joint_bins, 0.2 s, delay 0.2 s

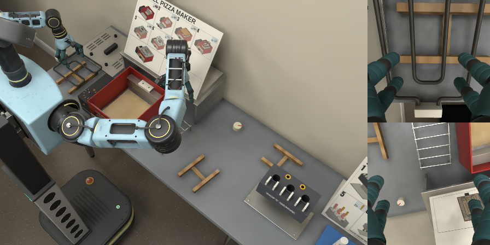R joints 116 64 -105 104 103 -96 -38, 458 -300 1152, 0 0 -100, 23 97 0, 110, tips 18 -63 131, 19 63 131, -19 63 131, -19 -63 131. L joints 31 78 -47 113 85 -73 29, 396 318 944, 0 -22 -98, -100 1 0, 71, tips 18 44 131, 19 -43 131, -19 -43 131, -19 43 131. Torso joints 791. Base. Camera -169 -866 2237, 41 35 -84, 66 -76 1

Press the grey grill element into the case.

128 128 128 128 128 128 128 250 128 128 128 128 128 128 128 128 128 128 128 128 123 128 127 120 135 137 118 162 128 128 128 128 128 128 128 128 128 128 128 128 128 128 128 128
